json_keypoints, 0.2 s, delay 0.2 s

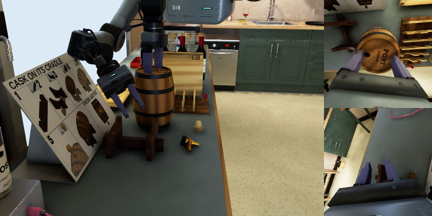R 704 -26 158, 38 68 -63, 57 -71 -42, 40. L 470 -46 218, 0 0 -100, -100 6 0, 80. Base. Camera 1430 290 464, -89 -28 -36, -30 95 0
{"right": {"points": [657.5, -107.1, 233.1, 686.6, -4.8, 170.1, 720.5, -47.0, 145.4]}, "left": {"points": [470.3, -45.9, 338.0, 420.2, -43.3, 218.1, 519.9, -49.3, 217.9]}, "base": [0.0, 0.0, 0.000]}

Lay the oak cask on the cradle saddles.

{"right": {"points": [658.3, -107.2, 233.0, 687.5, -4.9, 170.1, 721.4, -47.1, 145.3]}, "left": {"points": [470.9, -46.0, 343.3, 416.2, -43.2, 223.3, 525.7, -49.7, 223.3]}, "base": [0.0, -0.1, 0.000]}
